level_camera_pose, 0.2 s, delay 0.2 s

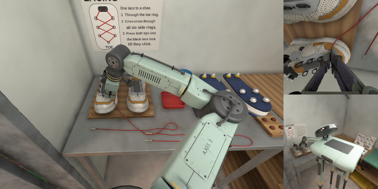R -159 416 468, -33 92 23, -5 23 -97, 2. Base. Head -17 41. Camera 516, 0 66 75, 100 0 0
R460604367467592523495523403002 B500500500 E500500

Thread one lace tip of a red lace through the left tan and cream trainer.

R458602368486596525494525403000
